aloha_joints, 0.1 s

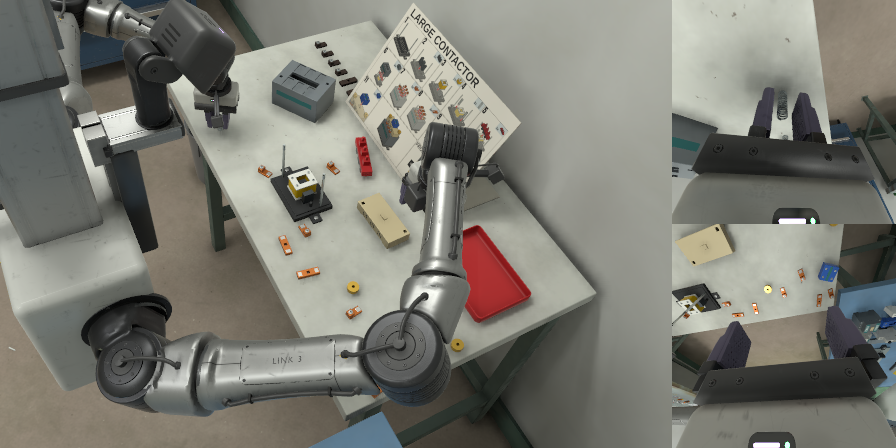R joints 114 34 -96 89 110 -98 56, 547 -168 303, 0 0 -100, 0 -100 0, 94. L joints 108 82 -123 122 84 -76 -79, 383 419 46, 0 0 -100, -87 50 0, 25. Torso joints 231. Base. Camera 40 -660 1188, 33 49 -81, 89 -45 9
[1.893, 1.423, -2.140, 2.134, 1.473, -1.334, -1.384, 0.27, 1.997, 0.587, -1.681, 1.552, 1.922, -1.705, 0.969, 1.00, 0.231, 0.000, 0.000, 0.000]

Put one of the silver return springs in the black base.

[1.893, 1.423, -2.140, 2.134, 1.473, -1.334, -1.384, 0.07, 1.997, 0.587, -1.681, 1.552, 1.923, -1.705, 0.970, 1.00, 0.231, 0.000, 0.000, 0.000]
